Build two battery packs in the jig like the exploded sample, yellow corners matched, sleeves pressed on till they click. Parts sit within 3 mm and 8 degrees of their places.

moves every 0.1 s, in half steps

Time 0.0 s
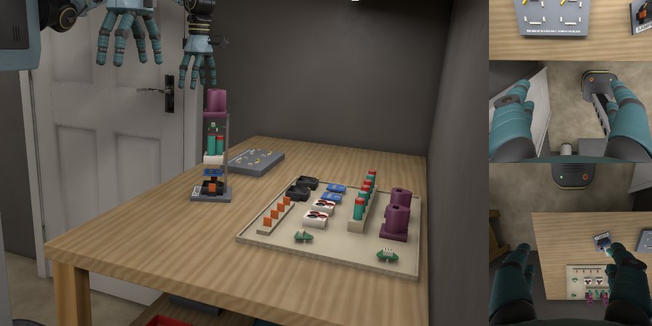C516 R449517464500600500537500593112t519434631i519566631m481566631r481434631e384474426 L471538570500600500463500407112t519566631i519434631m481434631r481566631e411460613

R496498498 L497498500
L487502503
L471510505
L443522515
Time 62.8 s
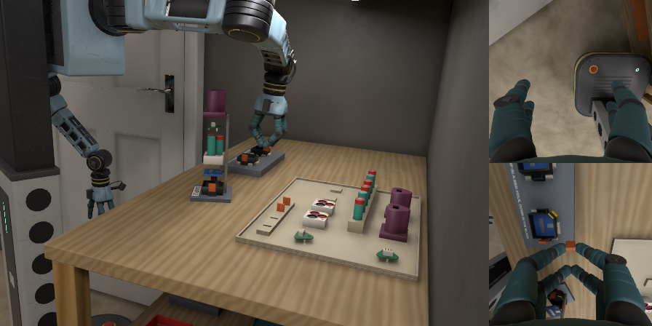C516 R520573540490599504592511462011t519487630i519514631m481507628r481494628e504494468 L384666606500600500564500423112t519566631i519434631m481434631r481566631e338550611

R442514619504500505500
R453528592504500505500
R470538555
R486540524e505510532
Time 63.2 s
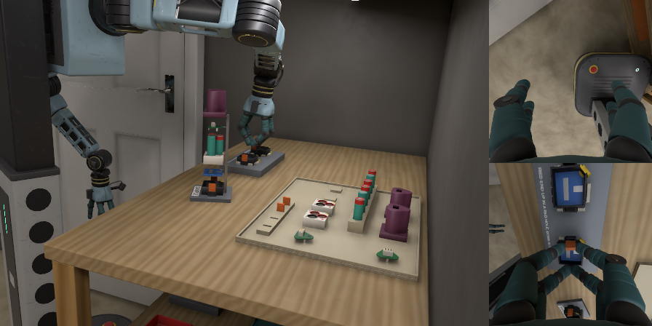C516 R512578557487599504592514463011t519487630i519514631m481507628r481494628e508497483 L384666607500600500564500423112t519566631i519434631m481434631r481566631e338550611

R495528507
R499514498
R499504498
hold
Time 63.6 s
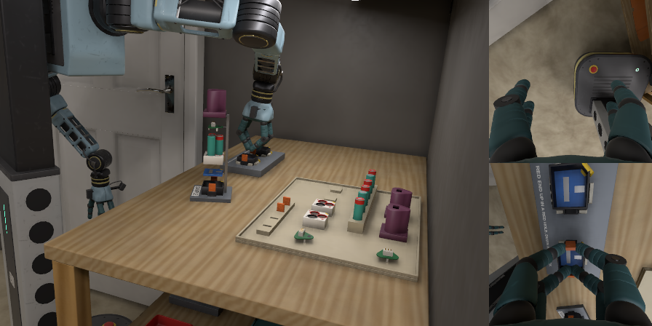C516 R512581558487599505592514463011t519487630i519514631m481507628r481494628e509497485 L384666606500600500564500423112t519566631i519434631m481434631r481566631e338550611

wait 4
R499500496
hold
hold
hold
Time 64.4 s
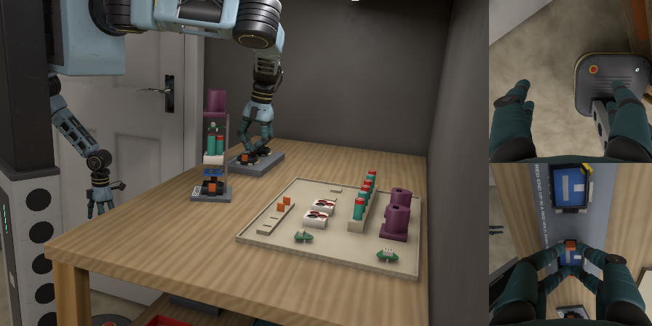C516 R512581557487599505592514463011t519487630i519514631m481507628r481494628e509497484 L384666606500600500564500423112t519566631i519434631m481434631r481566631e338550611

hold
R496498498
R493500495499500498500
R492500491499498498500
R492502491
R495502494
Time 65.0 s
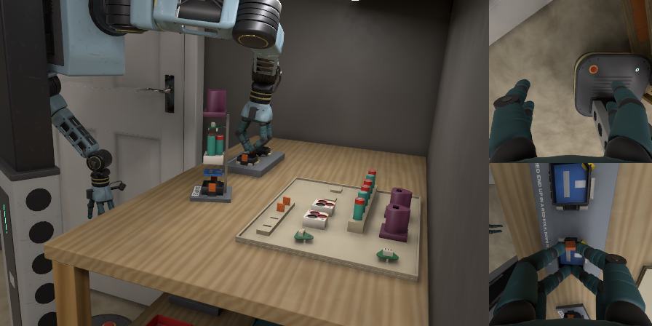C516 R511581556487599505592513463011t519487630i519514631m481507628r481494628e509497484 L384666606500600500564500423112t519566631i519434631m481434631r481566631e338550611

R496506495
R499506498
R502506499
R502502499498500494500
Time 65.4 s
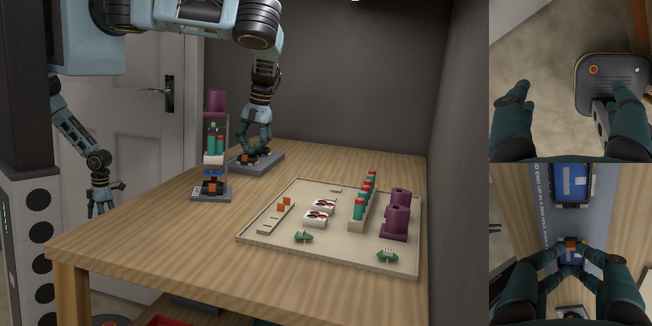C516 R511582556487599504592513463011t519487630i519514631m481507628r481494628e508498484 L384666606500600500564500423112t519566631i519434631m481434631r481566631e338550611

R496502501494500487500
R493502503492500481500
R491502505494500479500
R493500503495500484500
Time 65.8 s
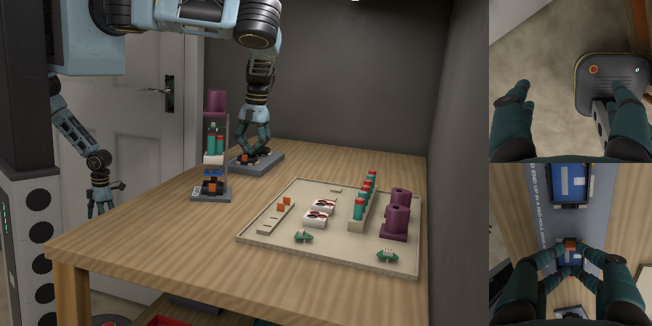C516 R511583556494600501593506463011t519487630i519514631m481507628r481494628e509497486 L384666606500600500564500423112t519566631i519434631m481434631r481566631e338550611

R494500502497500490500
hold
hold
hold
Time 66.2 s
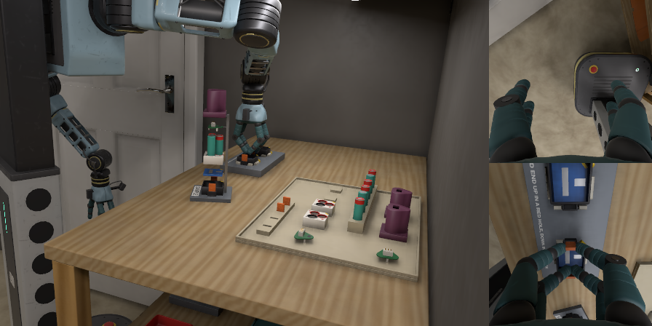C516 R511583557500600499593499463011t519487630i519514631m481507628r481494628e509497487 L384666606500600500564500423112t519566631i519434631m481434631r481566631e338550611

R499500498t500506498i500490496m500497498r500504498
Rt500502500i500496499m500499500r500501500
R497502497t500499500i500501500m500501500r500499500
Rt500497500i500503500m500503500r500497500
Rt500495500i500505500m500505500r500495500
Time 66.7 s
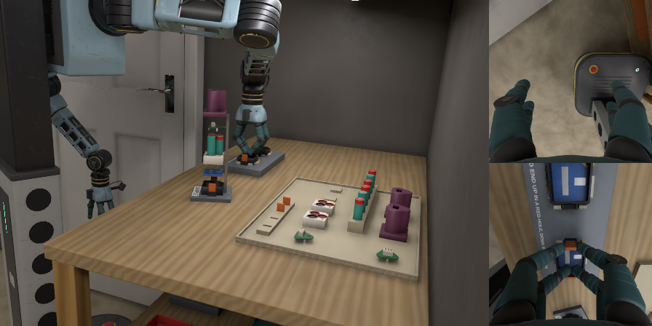C516 R511583557500600499593499463014t519485631i519516631m481509629r481493629e509497487 L384666606500600500564500423112t519566631i519434631m481434631r481566631e338550611

R499496498t500496500
R501484494i500502500m500506501r500493501
R504470486t500496500i500504500m500509502r500489502
R517468461t500484500i500515500m500521502r500478502
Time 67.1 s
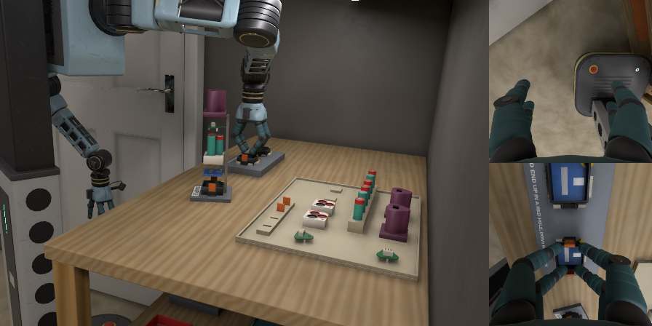C516 R511582556500600499593499463022t519481631i519519631m481514629r481488629e509496486 L384666607500600500564500423112t519566631i519434631m481434631r481566631e338550611

R532472431i500515500r500480502
R549482399
R560492377500502500500m500507500
R564496366r500497500
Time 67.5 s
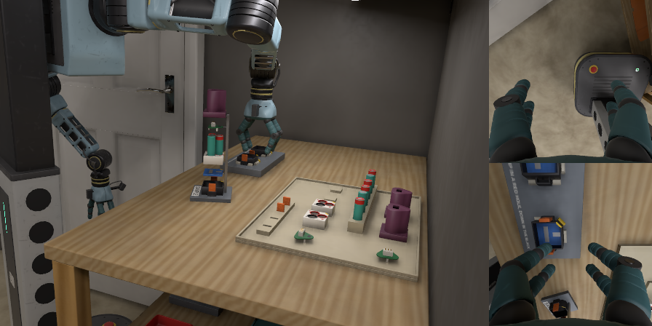C516 R518578542500600500593500463051t519466631i519533631m481533631r481467631e505495471 L384666606500600500564500423112t519566631i519434631m481434631r481566631e338550611

R566498362r500498500
R565500360
R565500360
R565500360
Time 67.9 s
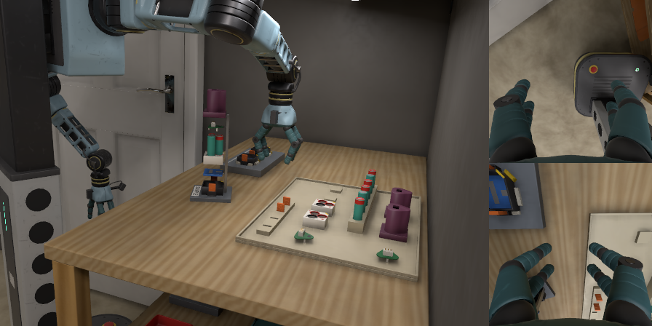C516 R529578519500600500593500462052t519466631i519534631m481534631r481466631e496495455 L384666606500600500564500423112t519566631i519434631m481434631r481566631e338550611

R566498362
R568498361
R568500361
R563504365
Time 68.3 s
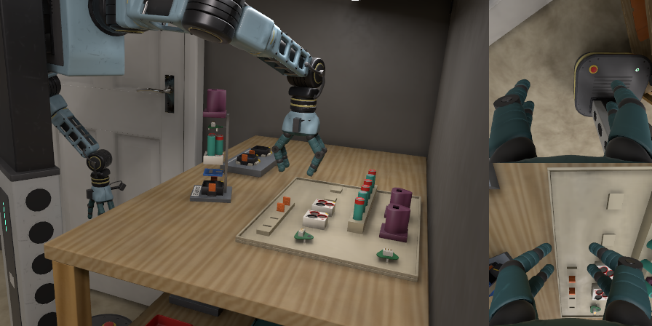C516 R538578498500600500593500462052t519466631i519534631m481534631r481466631e488495446 L384666606500600500564500423112t519566631i519434631m481434631r481566631e338550611

R561510371
R551522392500502500500
R540536416
R523540448
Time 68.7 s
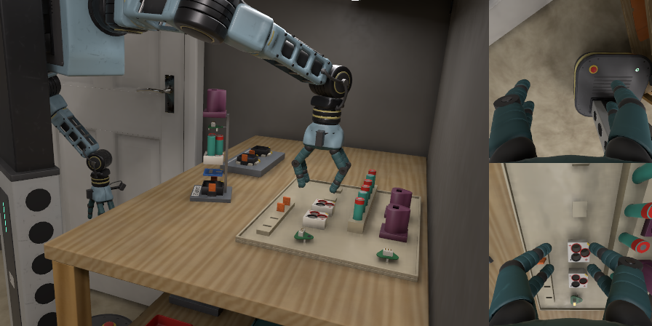C516 R548580478499600501592501462052t519466631i519534631m481534631r481466631e487495444 L384666606500600500564500423112t519566631i519434631m481434631r481566631e338550611

R510538474
hold
R499510498
hold
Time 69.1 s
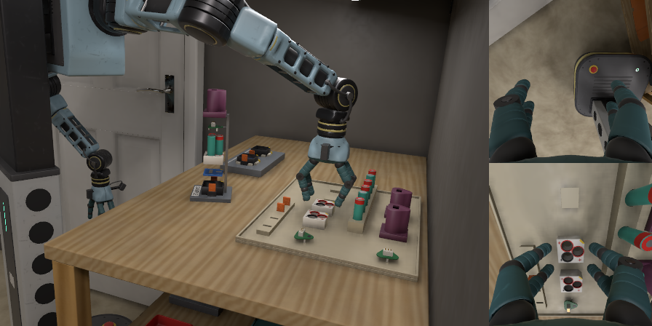C516 R550586473499600501592501461052t519466631i519534631m481534631r481466631e488496446 L385666606500600500564500423112t519566631i519434631m481434631r481566631e338550611

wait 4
R497498503
hold
R497498503
hold
hold
R498504501499498498500
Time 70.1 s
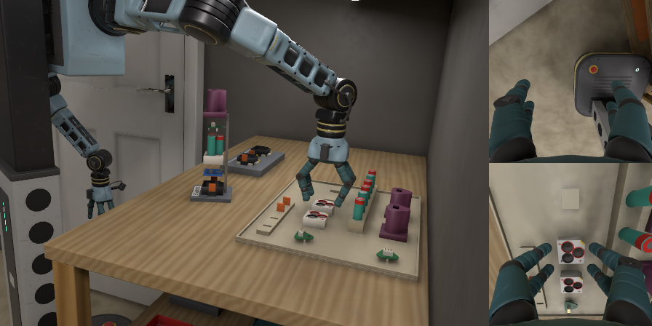C516 R550586473500600500592501461052t519466631i519534631m481534631r481466631e488496446 L384666606500600500564500423112t519566631i519434631m481434631r481566631e338550611

R500510500
R500516500
R500518500
R497516500
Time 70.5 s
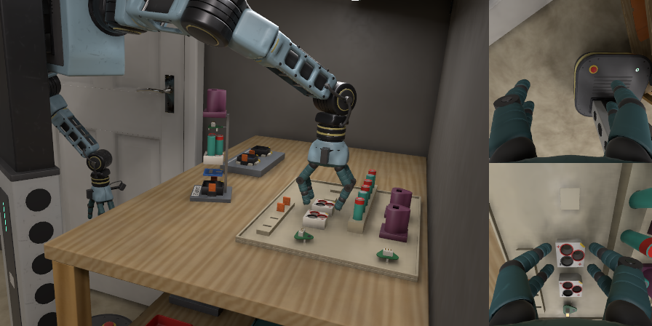C516 R551589473500600500593500462052t519466631i519534631m481534631r481466631e489496447 L384666606500600500564500423112t519566631i519434631m481434631r481566631e338550611

R497510500t500505500i500495500m500495500r500505500
R497506500
Rt500505500i500495500m500495500r500505500
Rt500505500i500495500m500495500r500505500
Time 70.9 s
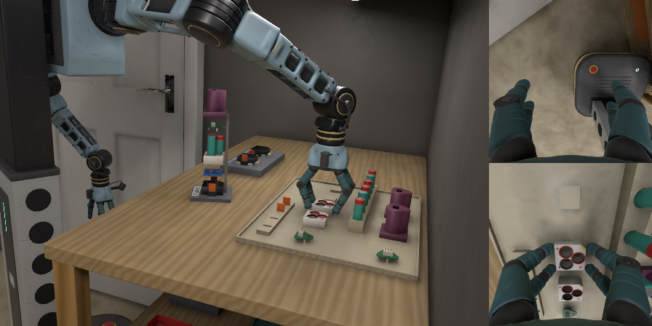C516 R551590473500600500593500462044t519470631i519530631m481530631r481470631e490497447 L384666606500600500564500423112t519566631i519434631m481434631r481566631e338550611

R498496501t500505500i500495500m500495500r500505500
R497480503t500502499i500495499m500496499r500505499
R494460505t500506498i500489497m500489497r500511497
R487432518500500497500t500510497i500482495m500483495r500517495
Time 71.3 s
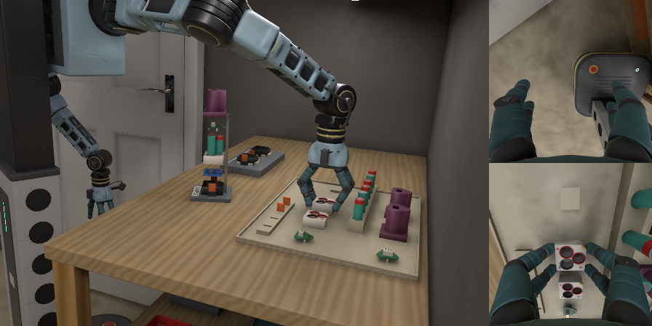C516 R551588474500600500593500462041t519472631i519529631m481529631r481472631e489496446 L385666606500600500564500423112t519566631i519434631m481434631r481566631e338550611

R475414539
R459416574502500496500m500484496
R442432603i500484496
R431456628502498499500
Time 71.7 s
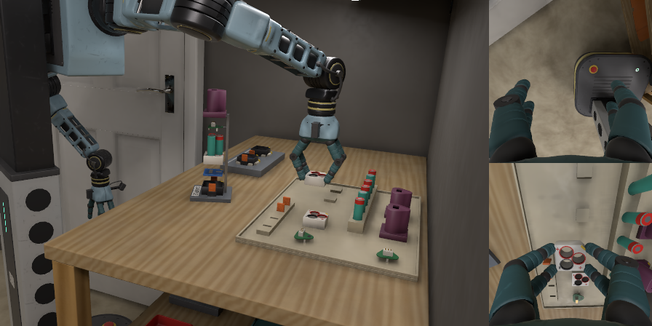C516 R547576481502600500593498462039t519472630i519528631m481528631r481472631e485494443 L384666606500600500564500423112t519566631i519434631m481434631r481566631e338550611

R422476640502498499500
R419490645
R417498646503500497500
R417500646
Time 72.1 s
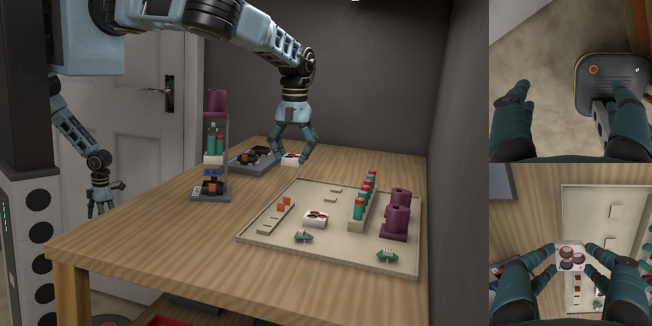C516 R534572507504600500593497463039t519472630i519528631m481528631r481472631e489495447 L384666606500600500564500423112t519566631i519434631m481434631r481566631e338550611

R419500645503500497500
R419498645e562506583
R418498643503498497500e561506598
R421498638e557502606
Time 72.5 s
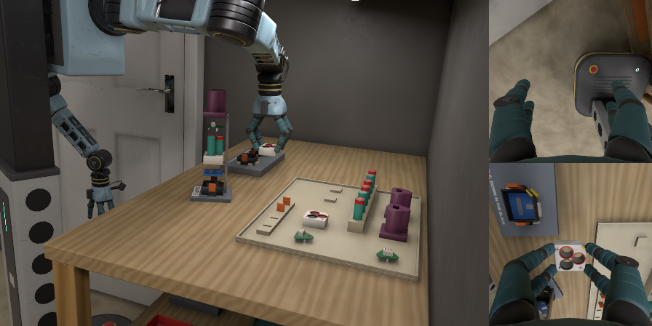C516 R521573531505600501593496463039t519472630i519528631m481528631r481472631e500496460 L384666606500600500564500423112t519566631i519434631m481434631r481566631e338550611

R426502629
R439516606503500497500
R453528582
R472538548
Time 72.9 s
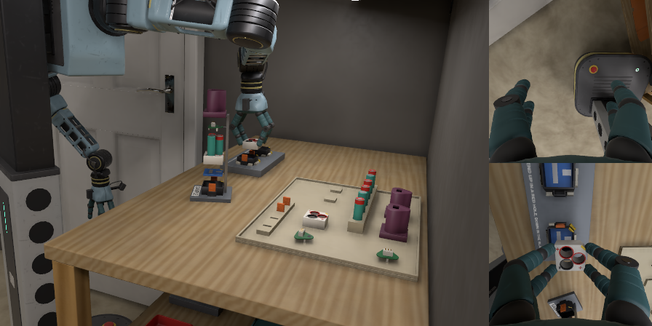C516 R511575551507600502593494463039t519472630i519528631m481528631r481472631e507498476 L384666607500600500564500423112t519566631i519434631m481434631r481566631e338550611

R485538523
R494526505
hold
hold
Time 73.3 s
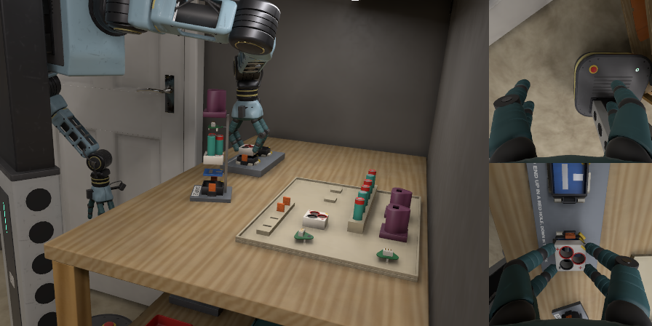C516 R509580554507600502593495463039t519472630i519528631m481528631r481472631e507500480 L384666606500600500564500423112t519566631i519434631m481434631r481566631e338550611

hold
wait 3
R500500497
hold
R500500497
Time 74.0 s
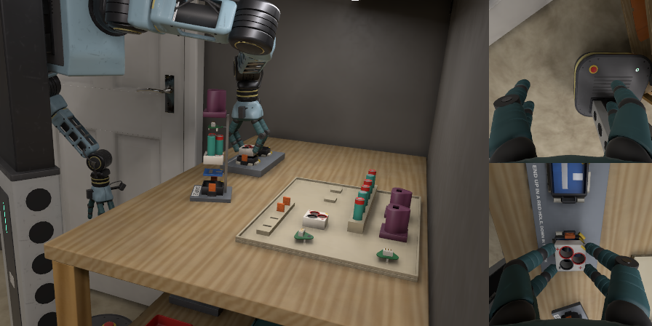C516 R509580554507600503593495463039t519472630i519528631m481528631r481472631e507500480 L384666606500600500564500423112t519566631i519434631m481434631r481566631e338550611

hold
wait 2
R499500498500498500500
R499502498498496501500
R499506498
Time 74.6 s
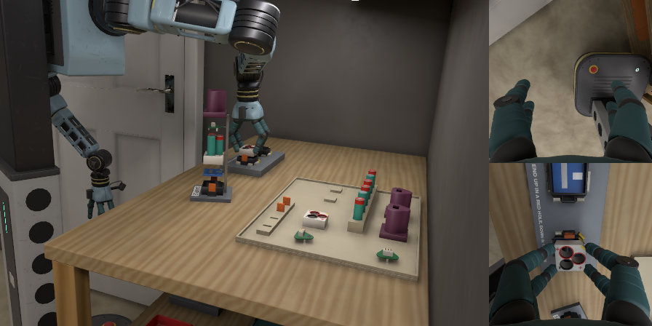C516 R510580553507600502593495464039t519472630i519528631m481528631r481472631e507500480 L384666606500600500564500423112t519566631i519434631m481434631r481566631e338550611

R497508500
hold
R496504498
R496502498500500503500
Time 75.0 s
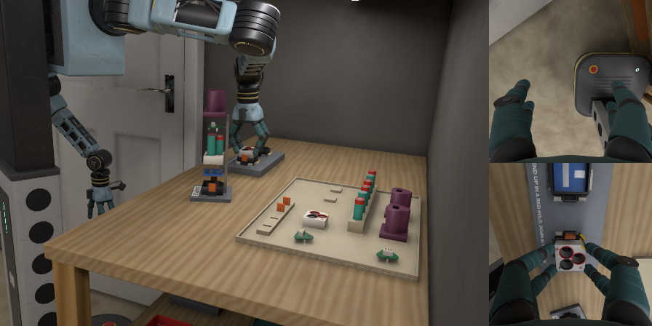C516 R509581553506600502593495465039t519472630i519528631m481528631r481472631e507501480 L384666606500600500564500423112t519566631i519434631m481434631r481566631e338550611

R499504498498500507500
R500504500496500511500
R501508502496500511500
R503510500
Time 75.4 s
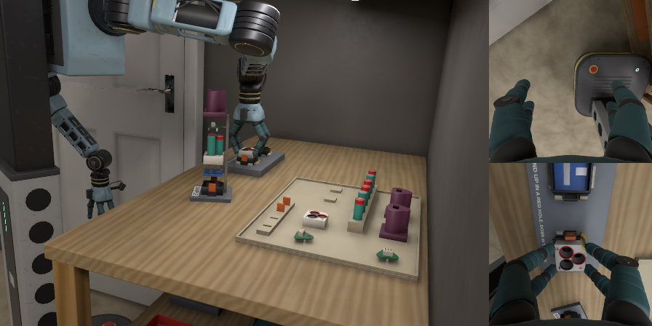C516 R509582554502600500594499465039t519472630i519528631m481528630r481472631e508501481 L384666606500600500564500423112t519566631i519434631m481434631r481566631e338550611

R499500498500500500500
R499498498500500500500
hold
hold
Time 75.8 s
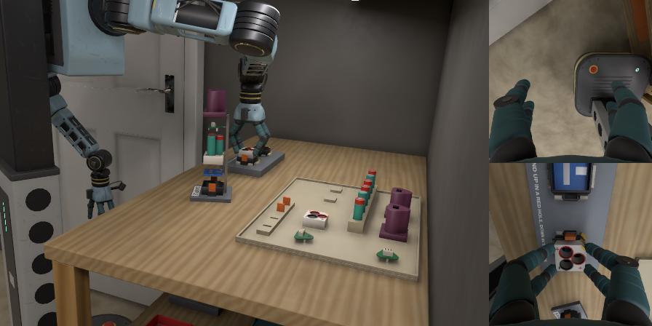C516 R510582554501600500594499465039t519472630i519528631m481527630r481472631e508501482 L384666607500600500564500423112t519566631i519434631m481434631r481566631e338551611

hold
R499500498
hold
R499496498500500503500
R499492498
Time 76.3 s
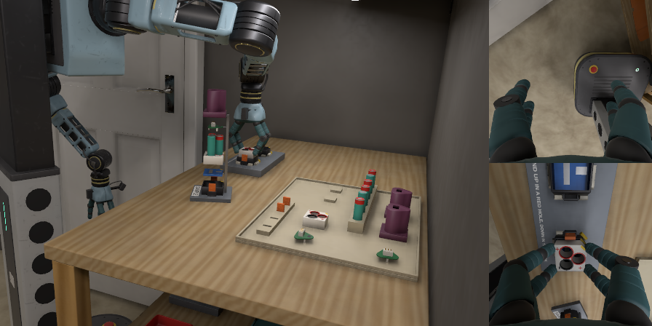C516 R510582554501600500594499465039t519472630i519528631m481528630r481472631e508501482 L384666606500600500564500423112t519566631i519434631m481434631r481566631e338550611

R500490500
hold
hold
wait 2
R497500497500500497500
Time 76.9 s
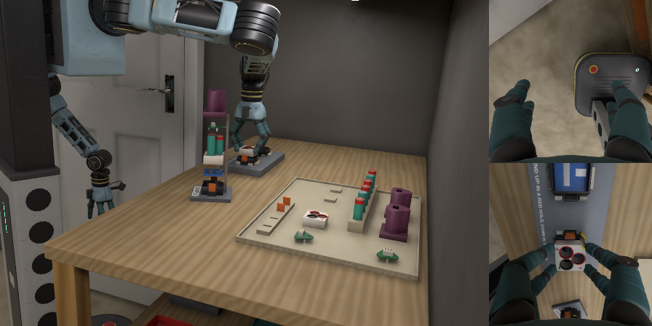C516 R510580554500600499594500465039t519472630i519528631m481528630r481472631e508501482 L384666606500600500564500423112t519566631i519434631m481434631r481566631e338550611

R497502497504500489500
R496504498507500487500
R496506498
R496506498503500495500
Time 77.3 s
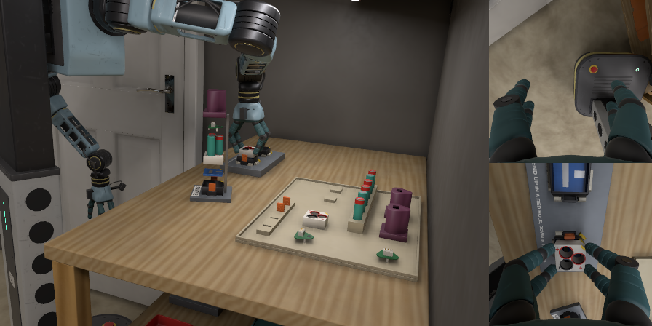C516 R510581554505600502594496465039t519472630i519528631m481528630r481472631e507501480 L384666606500600500564500423112t519566631i519434631m481434631r481566631e338550611

R495504497
R496502498500500500500
R496502498498500504500
R500504500496500508500
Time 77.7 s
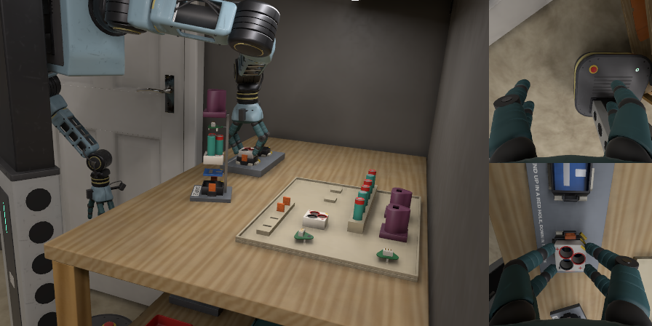C516 R509582553505600502594496465039t519472630i519528631m481528630r481472631e507501480 L384666606500600500564500423112t519566631i519434631m481434631r481566631e338550611

R501508502496500511500
R503508500496500511500
R502506499
R499506498
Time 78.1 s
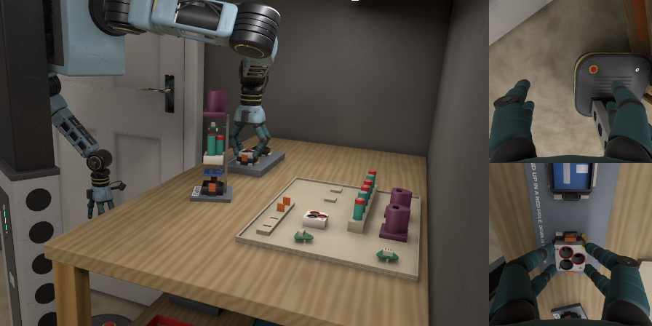C516 R509583554500600500594500465039t519472630i519528631m481528630r481472631e508502482 L384666606500600500564500423112t519566631i519434631m481434631r481566631e338550611

hold
hold
hold
R499500498t500508499i500486497m500487497r500514497
Rt500503500i500494499m500494499r500506499
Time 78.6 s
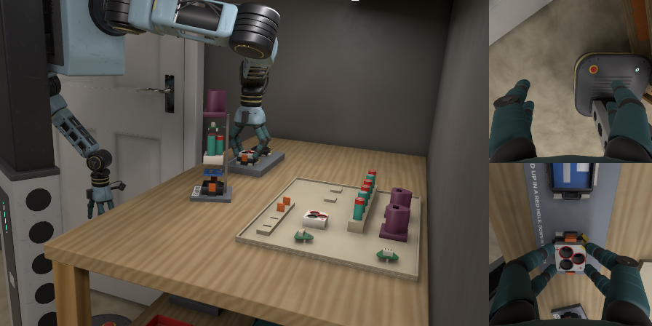C516 R509584553499600500594501465039t519472631i519528631m481528630r481472631e508502482 L384666606500600500564500423112t519566631i519434631m481434631r481566631e338550611

Rt500499500i500501500m500501500r500499500
R499500498t500497500i500503500m500503500r500497500
Rt500496500i500504500m500504500r500496500
R499498498
R501484494499490498500i500503500m500503500
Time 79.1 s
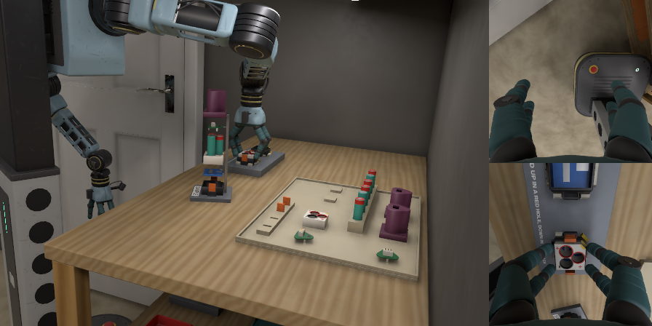C516 R510584553499600500594501465047t519468631i519531631m481531631r481468631e508502482 L384666606500600500564500423112t519566631i519434631m481434631r481566631e338550611

R506470488499478498500t500506500i500494500m500494500r500506500
R515466470500454500500t500512500i500488500m500488500r500512500
R525472454500436500500t500509500i500491500m500492500r500509500
R532484441500422500500t500503499i500494499m500494499r500506499
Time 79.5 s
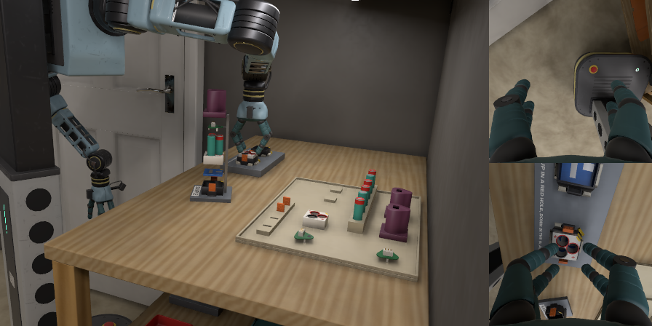C516 R512579550500600500599500485030t519477631i519524631m481524631r481476631e507500477 L384666607500600500564500423112t519566631i519434631m481434631r481566631e338550611

R535492436500416500500t500503500i500496500m500497500r500504500
R536496433500414500500i500496499m500496499r500505499e483482447
R533498432500412500500t500507499i500490498m500491498r500510498e480486447
R532498431500412500500t500501500i500498500m500499500r500502500e480488452
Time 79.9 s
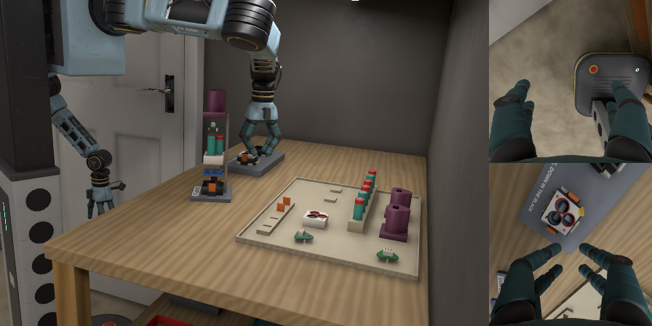C516 R517579540500600500596500528024t519479631i519520630m481521630r481480631e504498468 L384666606500600500564500423112t519566631i519434631m481434631r481566631e338550611

R529500431499412498500t500504499i500493499m500494499r500507499
R529498431499414498500t500498501i500504502m500503502r500496502
R529500431499414498500i500504501r500496501
R528500429498414501500
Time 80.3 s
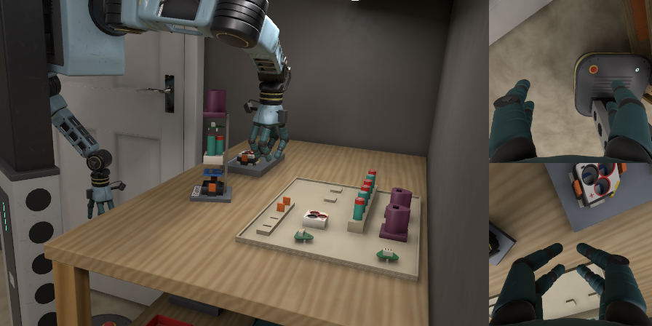C516 R522578529500600500571500570018t519482630i519516630m481517630r481484631e499497459 L384666606500600500564500423112t519566631i519434631m481434631r481566631e338550611

R525500429498412501500
R522498428500412500500
R521498427499412498500
R518498427499414498500
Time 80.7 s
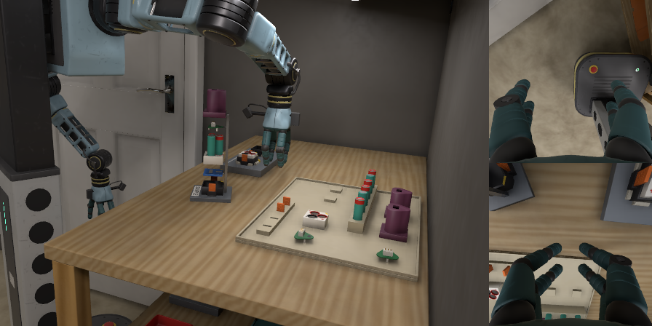C516 R526579517500600500528500596024t519480631i519520631m481520631r481480631e494496452 L384666606500600500564500423112t519566631i519434631m481434631r481566631e338550611

R518498427499414498500
R515500426500412500500
R512500426500412500500
R511500424500412500500
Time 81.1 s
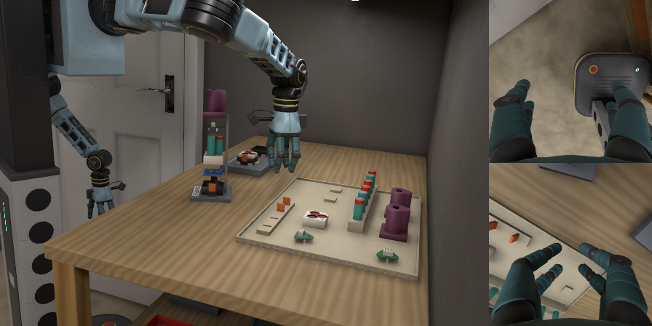C516 R529579504500600500479500598024t519480631i519520631m481520631r481480631e488495445 L384666606500600500564500423112t519566631i519434631m481434631r481566631e338550611

R511498424499414498500
R509500426497414500500
R508502427497412500500e466500474 Le500500500
R506510428500412500500
